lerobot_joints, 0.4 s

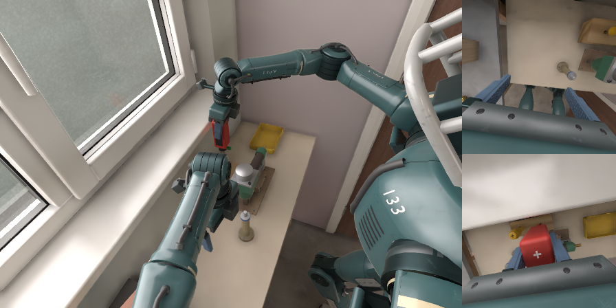R joints 98 30 -92 77 -90 86 -141, 582 -155 277, 18 2 -98, 14 -99 0, 42. L joints 104 36 -101 110 100 -84 72, 418 120 245, 0 0 -100, 0 -100 0, 110. Torso joints 385. Base. Camera 203 372 817, 39 -59 -71, -87 -50 -7
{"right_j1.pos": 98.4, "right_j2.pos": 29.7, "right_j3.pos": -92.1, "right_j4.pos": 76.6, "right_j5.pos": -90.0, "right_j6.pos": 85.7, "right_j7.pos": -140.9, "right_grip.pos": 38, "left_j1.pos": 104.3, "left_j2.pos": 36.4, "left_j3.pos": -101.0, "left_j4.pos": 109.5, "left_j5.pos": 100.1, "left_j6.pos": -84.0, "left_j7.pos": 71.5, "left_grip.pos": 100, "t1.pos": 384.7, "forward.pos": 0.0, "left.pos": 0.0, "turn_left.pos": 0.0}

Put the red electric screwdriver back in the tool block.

{"right_j1.pos": 98.1, "right_j2.pos": 29.5, "right_j3.pos": -93.0, "right_j4.pos": 76.0, "right_j5.pos": -90.0, "right_j6.pos": 84.6, "right_j7.pos": -141.2, "right_grip.pos": 31, "left_j1.pos": 104.3, "left_j2.pos": 36.4, "left_j3.pos": -101.0, "left_j4.pos": 109.6, "left_j5.pos": 100.1, "left_j6.pos": -84.0, "left_j7.pos": 71.5, "left_grip.pos": 100, "t1.pos": 384.7, "forward.pos": 0.1, "left.pos": 0.0, "turn_left.pos": 0.0}
